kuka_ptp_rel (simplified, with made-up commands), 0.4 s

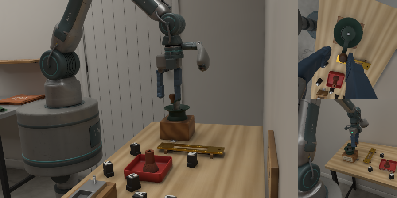R joints 18 25 108 0 47 86, 521 -158 1051, 0 -1 -100, 97 -24 0, 45. Torso joints 248. Camera 571 -1199 1255, -14 97 -20, 99 13 -6

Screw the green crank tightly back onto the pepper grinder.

PTP_REL {A1 0.44, A2 -1.24, A3 2.00, A4 0.37, A5 -0.75, A6 8.49}
